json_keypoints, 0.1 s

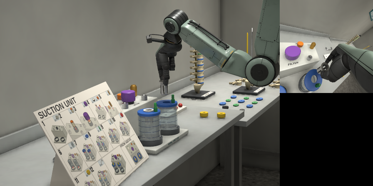R 526 -126 224, 1 0 -100, 51 -86 1, 18, tips 20 31 148, 20 83 150, 8 54 76, -14 52 67. Base. Camera -27 1564 568, 35 -91 -22, -93 -35 -4
{"arm": {"points": [524.3, -126.1, 343.6, 516.3, -109.7, 223.5, 535.8, -142.7, 223.8], "thumb": [19.6, 31.0, 148.4], "index": [19.8, 83.0, 149.7], "middle": [8.4, 53.8, 75.7], "ring": [-13.8, 52.2, 67.0]}, "base": [0.0, 0.0, 0.000]}

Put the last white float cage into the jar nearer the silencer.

{"arm": {"points": [510.7, -104.0, 333.6, 505.3, -92.4, 213.7, 516.3, -112.6, 213.5], "thumb": [20.5, 40.6, 146.5], "index": [21.0, 73.6, 147.9], "middle": [8.5, 53.0, 76.3], "ring": [-13.8, 52.3, 66.9]}, "base": [0.1, 0.0, -0.001]}
